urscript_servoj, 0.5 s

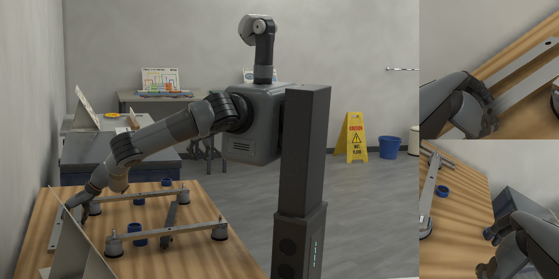R joints -7 79 -14 125 53 -45 26, 498 -333 166, 0 0 -100, 95 30 0, 44, tips 17 17 123, 26 77 124, 6 77 124, -15 77 121. L joints 54 47 -87 78 31 -62 117, 655 257 17, 5 -5 -100, -71 -71 0, 24, tips 17 -29 122, 26 -69 124, 6 -70 124, -15 -69 121. Torso joints 735. Base. Camera -602 1421 712, 50 -84 -22, -86 -52 3
servoj([-0.1162, 1.3873, -0.2506, 2.1864, 0.9326, -0.7851, 0.4562]) # right
rq_move(139) # right
set_thumb([0.017, 0.017, 0.123]) # right
set_index([0.026, 0.077, 0.124]) # right
set_middle([0.006, 0.077, 0.124]) # right
set_ring([-0.015, 0.077, 0.121]) # right
servoj([0.9382, 0.8166, -1.5187, 1.3668, 0.5349, -1.0844, 2.0363]) # left
rq_move(191) # left
set_thumb([0.017, -0.029, 0.122]) # left
set_index([0.026, -0.069, 0.124]) # left
set_middle([0.006, -0.070, 0.124]) # left
set_ring([-0.015, -0.069, 0.121]) # left
set_torso([0.735])
set_base([0.000, 0.000, 0.0000])

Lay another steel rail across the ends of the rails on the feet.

servoj([-0.1243, 1.3922, -0.2426, 2.1912, 0.9345, -0.7830, 0.4579]) # right
rq_move(140) # right
set_thumb([0.017, 0.016, 0.123]) # right
set_ring([-0.016, 0.077, 0.121]) # right
servoj([0.9957, 0.9241, -1.5078, 1.5392, 0.5858, -1.1687, 2.0312]) # left
rq_move(230) # left
set_thumb([0.020, -0.055, 0.113]) # left
set_index([0.025, -0.052, 0.119]) # left
set_middle([0.006, -0.063, 0.121]) # left
set_ring([-0.014, -0.064, 0.120]) # left
set_torso([0.734])
set_base([0.000, 0.000, 0.0001])
